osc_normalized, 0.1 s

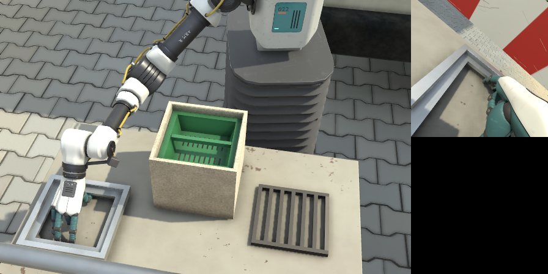R 547 -589 -1, 5 -1 -100, 98 -20 6, 96, tips 15 -35 107, 23 122 116, 5 35 69, -14 121 116, -28 100 105. Base. Camera 1341 -274 1145, -70 2 -72, 2 100 0

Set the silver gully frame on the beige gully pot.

[0.000, 0.000, 0.000, 0.000, 0.000, 0.000, -1.00, 0.000, 0.000, 0.000, 0.011, 0.027, -0.023, 0.000, 0.000, 0.000, -0.008, 0.021, -0.016, 0.000, 0.000, 0.000, 0.000, 0.000, 0.000]
